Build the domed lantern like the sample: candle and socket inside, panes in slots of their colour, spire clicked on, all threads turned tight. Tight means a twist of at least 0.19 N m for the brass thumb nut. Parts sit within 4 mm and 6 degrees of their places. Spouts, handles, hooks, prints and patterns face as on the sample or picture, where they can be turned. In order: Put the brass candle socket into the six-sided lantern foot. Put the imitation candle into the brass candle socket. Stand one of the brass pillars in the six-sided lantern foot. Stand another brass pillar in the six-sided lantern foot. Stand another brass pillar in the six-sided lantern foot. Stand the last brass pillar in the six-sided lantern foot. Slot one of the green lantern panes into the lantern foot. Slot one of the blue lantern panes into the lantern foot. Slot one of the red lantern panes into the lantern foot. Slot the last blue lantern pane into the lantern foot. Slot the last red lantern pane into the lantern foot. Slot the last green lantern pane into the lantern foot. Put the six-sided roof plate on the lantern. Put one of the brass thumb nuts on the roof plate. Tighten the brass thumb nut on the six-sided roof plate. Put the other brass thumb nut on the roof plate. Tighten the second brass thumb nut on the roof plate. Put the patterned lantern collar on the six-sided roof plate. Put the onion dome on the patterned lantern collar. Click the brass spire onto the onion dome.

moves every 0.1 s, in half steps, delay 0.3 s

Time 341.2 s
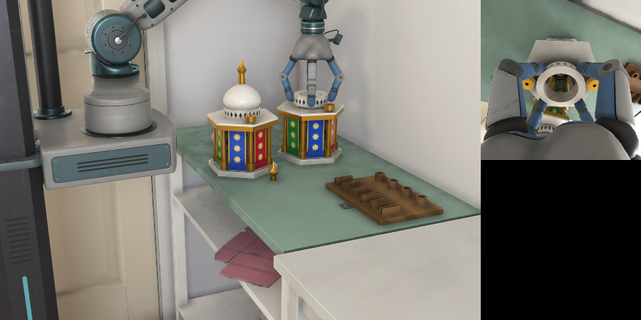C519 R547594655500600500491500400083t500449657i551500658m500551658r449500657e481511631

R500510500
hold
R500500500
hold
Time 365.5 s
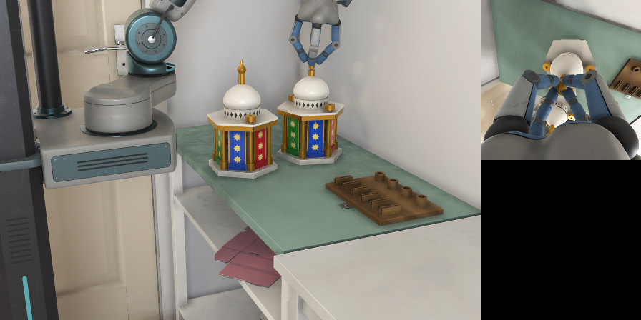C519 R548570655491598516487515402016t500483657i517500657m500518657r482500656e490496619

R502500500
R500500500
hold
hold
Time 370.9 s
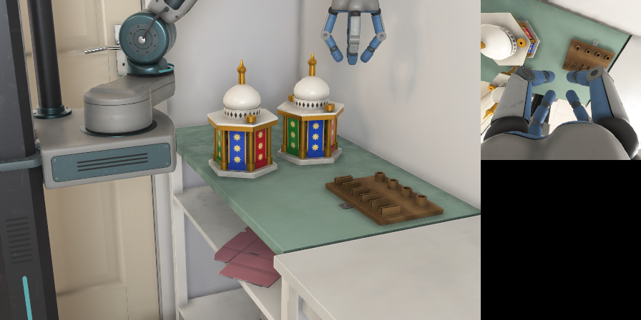C519 R565560606500600501488501401037t500472658i528500657m500528657r472500658e493498608

R502500496e498500506
hold
hold
hold
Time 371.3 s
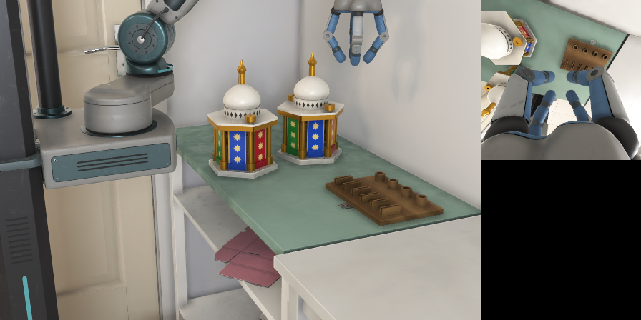C519 R565560605500600500488500401037t500472658i528500657m500528657r472500658e494499608

hold
hold
hold
hold
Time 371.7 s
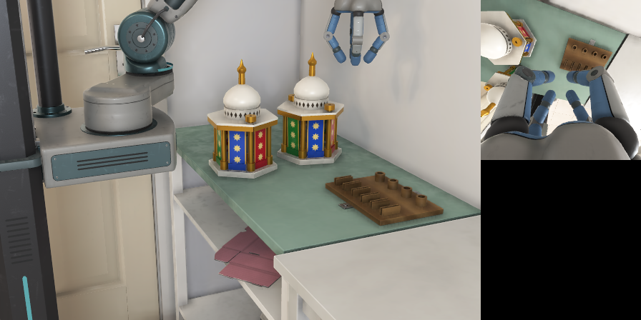C519 R566560604500600500488500401037t500472658i528500657m500528657r472500658e494499608

hold
hold
hold
hold
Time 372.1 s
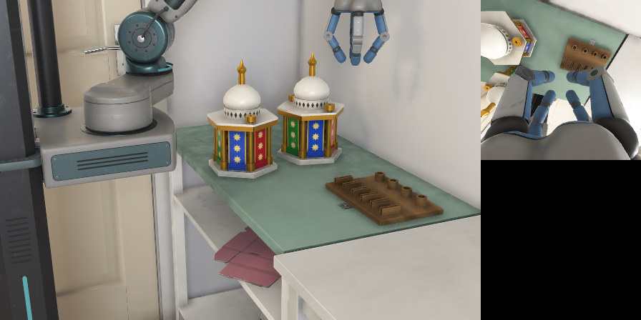C519 R566560604500600500488500401037t500472658i528500657m500528657r472500658e494499609

hold
hold
hold
hold
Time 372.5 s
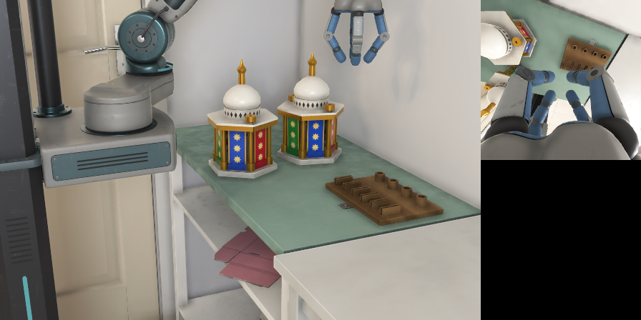C519 R566560604500600500488500401037t500472658i528500657m500528657r472500658e494499609

done
